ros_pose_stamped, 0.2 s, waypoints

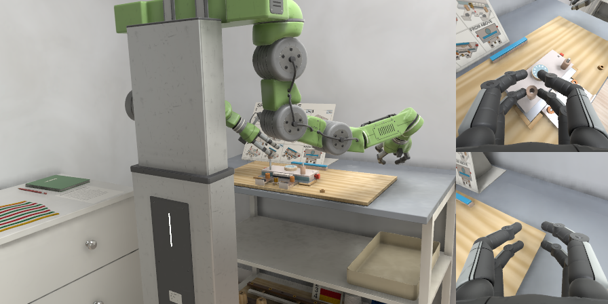R 665 -334 100, 67 39 -64, 50 -87 0, 31, tips 18 -24 147, 18 23 147, -18 23 146, -18 -23 147. L 504 77 127, 55 -54 -64, -71 -71 0, 15, tips 19 16 147, 18 -15 146, -18 -16 147, -18 16 147. Base. Camera -973 -782 485, 79 58 -21, 58 -81 -5
right_pose: {position: {x: 0.6646, y: -0.3338, z: 0.0995}, orientation: {x: -0.874, y: -0.233, z: -0.411, w: 0.112}}
right_gripper: {position: 0.0310}
right_thumb: {thumb_x: 0.0182, thumb_y: -0.0237, thumb_z: 0.1465}
right_index: {index_x: 0.0184, index_y: 0.0232, index_z: 0.1467}
right_middle: {middle_x: -0.0184, middle_y: 0.0233, middle_z: 0.1463}
right_ring: {ring_x: -0.0184, ring_y: -0.0234, ring_z: 0.1468}
left_pose: {position: {x: 0.5036, y: 0.0765, z: 0.1269}, orientation: {x: 0.836, y: -0.345, z: 0.393, w: 0.163}}
left_gripper: {position: 0.0148}
left_thumb: {thumb_x: 0.0186, thumb_y: 0.0156, thumb_z: 0.1466}
left_index: {index_x: 0.0184, index_y: -0.0152, index_z: 0.1465}
left_middle: {middle_x: -0.0184, middle_y: -0.0161, middle_z: 0.1467}
left_ring: {ring_x: -0.0184, ring_y: 0.0162, ring_z: 0.1468}
base: {forward: 0.0000, left: 0.0000, turn_left: 0.000}

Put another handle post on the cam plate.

right_pose: {position: {x: 0.6646, y: -0.3340, z: 0.0994}, orientation: {x: -0.874, y: -0.233, z: -0.411, w: 0.112}}
right_gripper: {position: 0.0309}
right_thumb: {thumb_x: 0.0181, thumb_y: -0.0233, thumb_z: 0.1465}
right_index: {index_x: 0.0184, index_y: 0.0228, index_z: 0.1466}
right_middle: {middle_x: -0.0184, middle_y: 0.0229, middle_z: 0.1462}
right_ring: {ring_x: -0.0184, ring_y: -0.0236, ring_z: 0.1467}
left_pose: {position: {x: 0.5034, y: 0.0768, z: 0.1233}, orientation: {x: 0.835, y: -0.349, z: 0.392, w: 0.165}}
left_gripper: {position: 0.0150}
left_thumb: {thumb_x: 0.0186, thumb_y: 0.0159, thumb_z: 0.1467}
left_index: {index_x: 0.0184, index_y: -0.0155, index_z: 0.1466}
left_middle: {middle_x: -0.0184, middle_y: -0.0111, middle_z: 0.1456}
left_ring: {ring_x: -0.0184, ring_y: 0.0120, ring_z: 0.1453}
base: {forward: 0.0001, left: 0.0000, turn_left: 0.000}
